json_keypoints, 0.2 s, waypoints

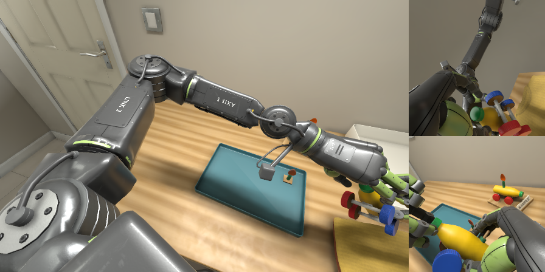R 460 -150 980, -41 65 -64, 85 52 -2, 34, tips 15 21 124, 23 71 125, 6 70 125, -10 43 56, -22 42 51. L 423 -99 1032, 37 -59 -72, 29 80 -52, 46, tips 15 -16 124, 24 -78 125, 6 -78 125, -10 -40 66, -22 -39 59. Base. Camera 88 50 1348, 57 44 -69, 61 -79 0
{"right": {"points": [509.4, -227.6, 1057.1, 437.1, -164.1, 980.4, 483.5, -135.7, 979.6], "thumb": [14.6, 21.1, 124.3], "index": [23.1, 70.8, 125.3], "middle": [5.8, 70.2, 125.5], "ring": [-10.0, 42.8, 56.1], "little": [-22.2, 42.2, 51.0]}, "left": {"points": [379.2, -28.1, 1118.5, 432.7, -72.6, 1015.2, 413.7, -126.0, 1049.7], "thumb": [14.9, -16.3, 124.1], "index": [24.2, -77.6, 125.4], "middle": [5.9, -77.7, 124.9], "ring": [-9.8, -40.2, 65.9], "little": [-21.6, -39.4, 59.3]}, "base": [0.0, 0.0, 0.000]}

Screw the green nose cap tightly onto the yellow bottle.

{"right": {"points": [509.3, -228.0, 1057.2, 443.3, -160.5, 980.4, 477.0, -139.8, 979.8], "thumb": [16.7, 50.1, 116.3], "index": [22.6, 56.6, 122.2], "middle": [5.7, 58.2, 121.5], "ring": [-10.2, 42.2, 56.0], "little": [-21.9, 42.2, 50.9]}, "left": {"points": [377.9, -29.7, 1121.7, 420.8, -74.6, 1013.7, 425.0, -125.1, 1057.0], "thumb": [14.9, -16.4, 124.1], "index": [24.2, -77.7, 125.4], "middle": [5.8, -77.7, 124.9], "ring": [-9.8, -40.0, 65.6], "little": [-21.4, -38.7, 59.7]}, "base": [0.0, 0.1, 0.000]}
